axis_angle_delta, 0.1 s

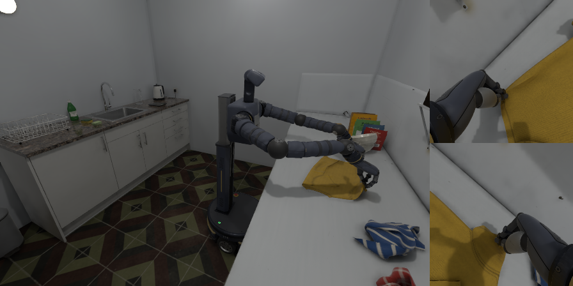R 732 -261 954, 12 2 -99, 99 9 12, 0, tips 12 45 123, 21 44 124, 1 51 126, -12 47 121, -28 49 109. L 740 45 914, 12 -2 -99, -97 19 -12, 0, tips 13 -50 123, 22 -47 125, 2 -51 126, -13 -47 121, -28 -49 109. Base. Camera 428 -1278 1525, -41 82 -41, 90 44 -1

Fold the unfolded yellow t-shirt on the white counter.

right position: -2.0 0.5 1.5; rotation: 0.12 -0.42 -0.90 3.9; thumb: 0.8 3.5 -2.1; index: -0.3 -1.9 -1.1; middle: 0.4 -1.3 -0.7; little: 0.0 0.0 0.0
left position: -0.6 0.1 0.6; rotation: -0.37 -0.93 0.03 1.5; thumb: 0.7 -3.4 -2.1; index: -0.4 2.1 -1.2; middle: 0.3 1.3 -0.7; ring: 0.0 0.0 0.0; little: 0.0 -0.1 0.0
base: 0.0 0.0 0.0
